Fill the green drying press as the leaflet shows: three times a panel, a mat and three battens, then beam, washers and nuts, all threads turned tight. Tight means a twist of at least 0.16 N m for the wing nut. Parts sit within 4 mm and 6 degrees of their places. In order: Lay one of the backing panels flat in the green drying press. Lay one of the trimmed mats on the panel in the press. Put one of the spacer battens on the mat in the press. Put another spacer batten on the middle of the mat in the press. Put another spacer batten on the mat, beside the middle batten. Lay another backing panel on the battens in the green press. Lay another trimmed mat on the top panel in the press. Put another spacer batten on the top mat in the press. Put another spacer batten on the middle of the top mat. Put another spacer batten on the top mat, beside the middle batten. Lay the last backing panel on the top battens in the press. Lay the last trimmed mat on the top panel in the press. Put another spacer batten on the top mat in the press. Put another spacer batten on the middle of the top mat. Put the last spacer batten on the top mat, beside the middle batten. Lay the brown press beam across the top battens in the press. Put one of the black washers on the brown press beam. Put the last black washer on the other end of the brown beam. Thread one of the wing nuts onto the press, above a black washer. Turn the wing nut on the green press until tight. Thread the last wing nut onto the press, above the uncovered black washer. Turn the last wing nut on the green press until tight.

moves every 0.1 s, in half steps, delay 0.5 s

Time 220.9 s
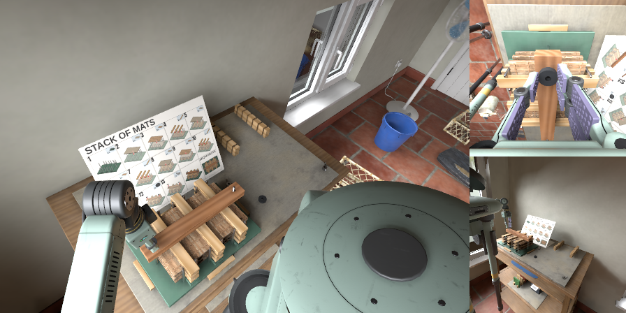C549 R466676329514598512433500575027e469639235

R500500500500500500515
hold
hold
hold
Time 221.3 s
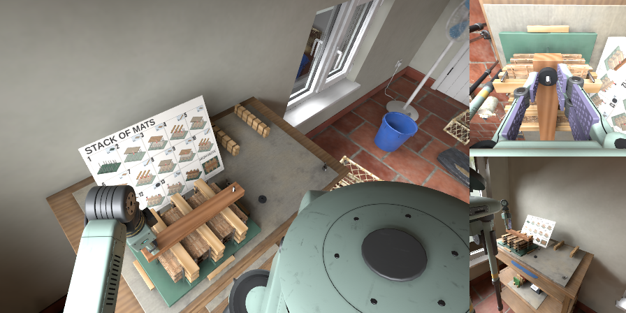C549 R466678329514598512433500575027e469640234

R500496500
R500474500e498494507
R502454501500502500510e497486513
R510454512500508500500
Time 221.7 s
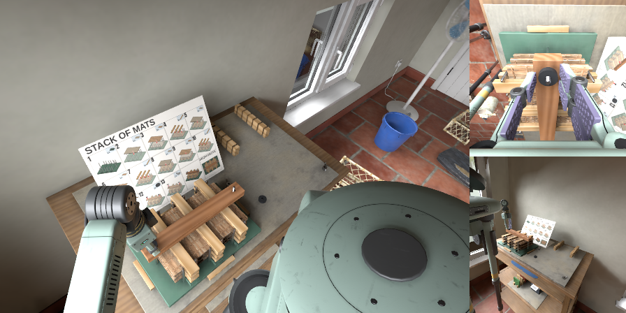C549 R466678329514598512433500575043e469640234

R520466528500518500500
R540486553502534501500
R556502576505548503500
R564510588505556505500
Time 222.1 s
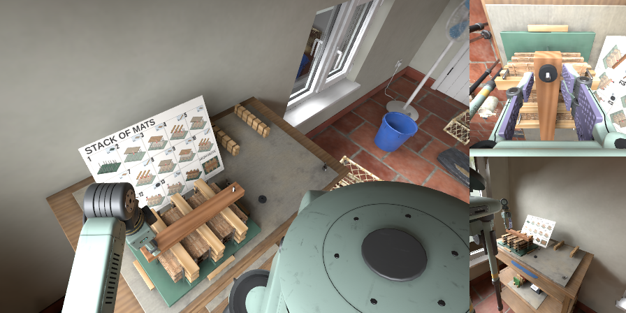C549 R466673329514598512434500575043e468639236

R565510592508558506500e438514615
R568508595508560508500e436528630
R567506598508560508500e456514633
R569506597507558510500e480492628
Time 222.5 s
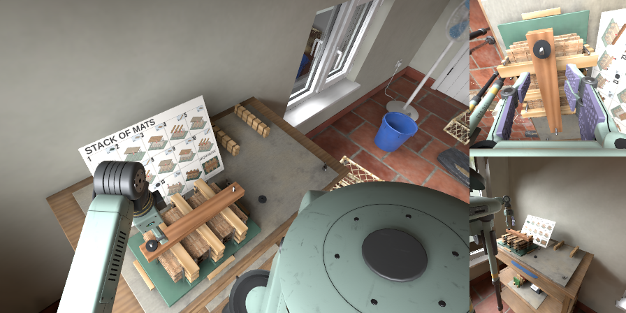C549 R474669340515598510453498588053e462635247

R567508593507558510500e493490624
R567514591507558510500e501496622
R568522589507558509500e508506625
R572532586505558509500e509534637
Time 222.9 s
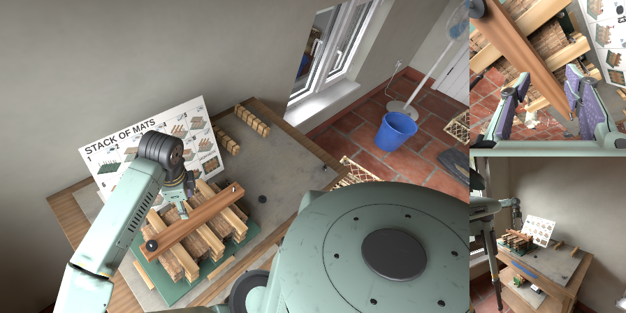C549 R490670363513599508502491600053e451637274

R572540580502556508500e518540632
R576550570500556508500e531528618
R580554557500556508500e537522602
R588560540500556506500
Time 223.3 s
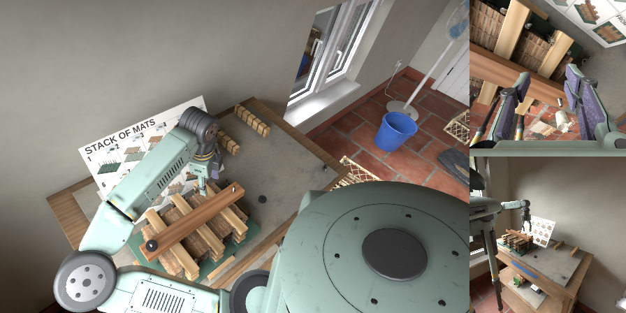C549 R505674382509599507546490588053e451636302

R591564522499552504500
R591564500500548506500
R593566483500544506500
R578564474499536504500
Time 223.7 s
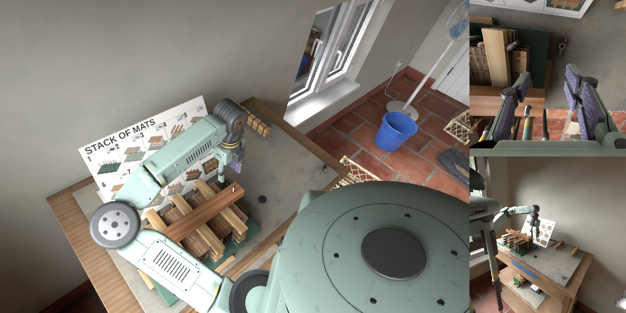C549 R520683395505600503575494565053e457643329

R561562475501528502500
R538550481500516500500e511526524
R520538488500508500500e504522513
R505520496e499514504
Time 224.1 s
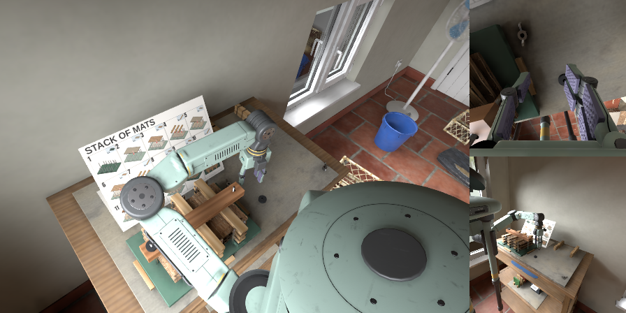C549 R540697397501600500594499534053e466647345

Re498506501
R500500500
hold
hold
